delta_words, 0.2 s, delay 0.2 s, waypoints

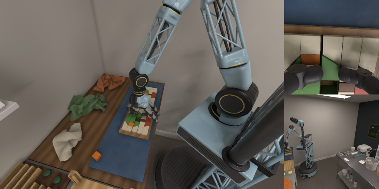R 6 637 542, 5 100 -1, 97 -5 -24, 21, tips 0 -25 158, 30 109 168, 0 20 160, -30 110 168. Camera 687, 2 65 76, 100 -3 0

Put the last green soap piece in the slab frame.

R right 1 down 1 away 1 tipaway 0 open 3t500498500i500500500m500501500r500500500
